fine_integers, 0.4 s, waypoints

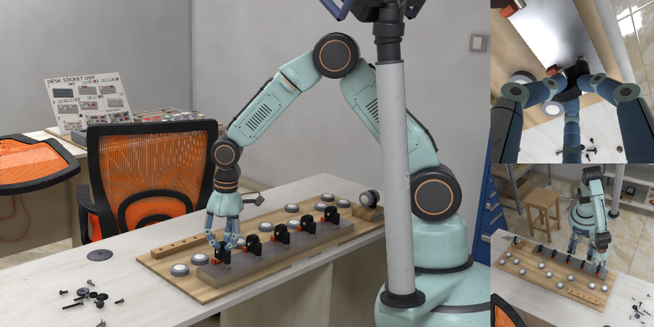R 375 272 107, 2 2 -100, -52 86 1, 15, tips 0 -15 147, 13 7 147, -14 8 147. Base. Camera -651 1129 748, 71 -64 -30, -67 -75 2
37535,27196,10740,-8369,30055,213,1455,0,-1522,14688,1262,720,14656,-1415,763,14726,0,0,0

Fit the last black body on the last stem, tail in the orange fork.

37541,27158,9763,-8369,30044,214,0,0,-1123,14575,962,420,14456,-782,229,14409,-25,26,0
